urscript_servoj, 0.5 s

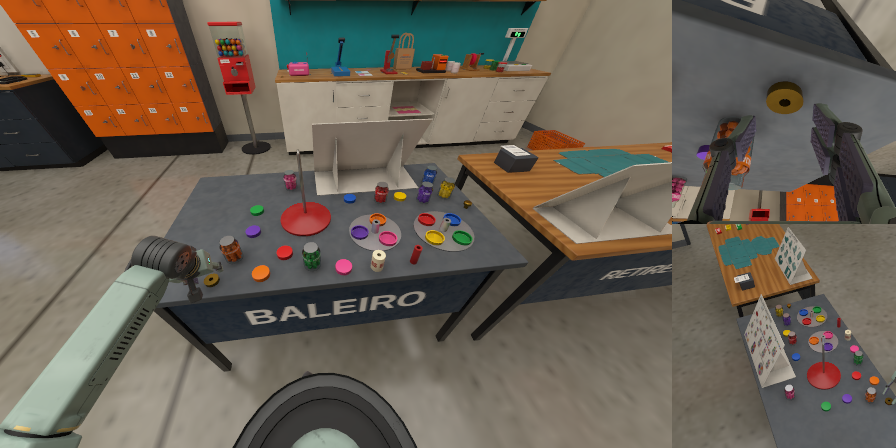R joints -101 77 85 119 116 75 145, 660 324 811, 49 16 -86, -31 95 0, 58. Torso joints 618. Base. Camera 239 -9 1353, 73 -8 -68, -11 -99 0
servoj([-1.7704, 1.3476, 1.4762, 2.0789, 2.0232, 1.3139, 2.5323])
rq_move(132)
set_torso([0.618])
set_base([0.000, 0.000, 0.0000])

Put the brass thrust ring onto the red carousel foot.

servoj([-1.7797, 1.3114, 1.5223, 2.0719, 2.0769, 1.2813, 2.5384])
rq_move(232)
